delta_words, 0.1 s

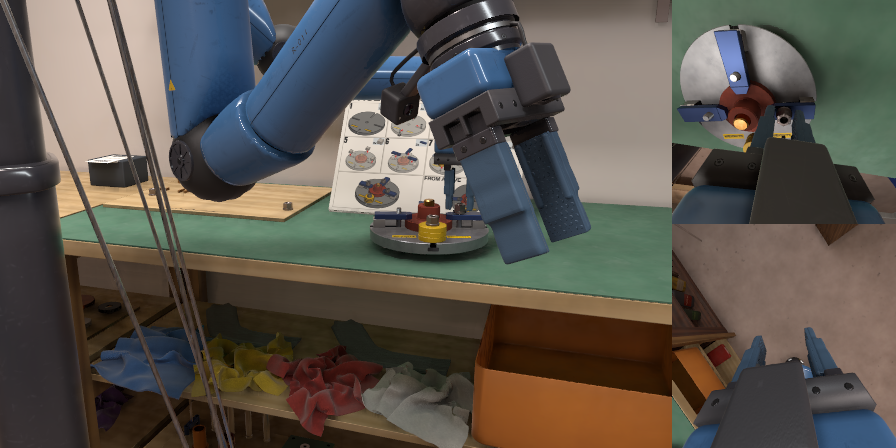R 139 112 394, 33 89 -31, -68 0 -73, 57. L 226 257 1100, 0 100 0, 96 0 -29, 27. Base. Camera 337, 0 26 97, 100 1 0

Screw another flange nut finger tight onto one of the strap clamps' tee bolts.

L up 1 ccw 28 B500500500
